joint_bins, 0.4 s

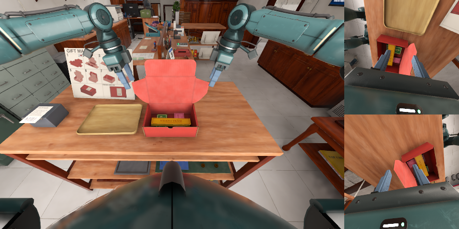R joints 107 33 -98 72 109 -88 -35, 564 -173 232, 4 16 -99, -96 27 0, 58. L joints 108 35 -99 75 112 -89 -50, 546 180 233, 0 -18 -98, 100 0 0, 58. Torso joints 370. Base. Head 0 46. Camera 110 0 480, 70 0 -71, 0 -100 0

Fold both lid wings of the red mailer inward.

118 110 132 102 127 125 72 134 117 107 125 94 127 133 113 135 127 128 128 128 128 128
